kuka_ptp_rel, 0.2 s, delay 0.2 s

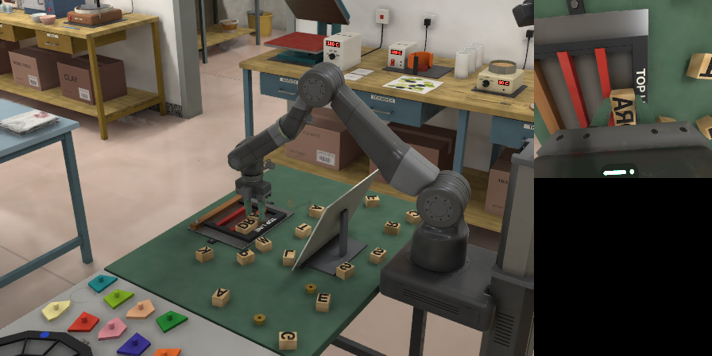R joints -9 59 68 0 55 99, 655 30 44, -4 0 -100, -100 0 4, 41. Torso joints 533. Base. Camera -433 1418 1024, 54 -72 -43, -81 -59 -2

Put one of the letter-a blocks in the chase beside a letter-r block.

PTP_REL {A1 -0.13, A2 0.08, A3 0.36, A4 -0.42, A5 -0.65, A6 0.39}
GRIP(29.8)
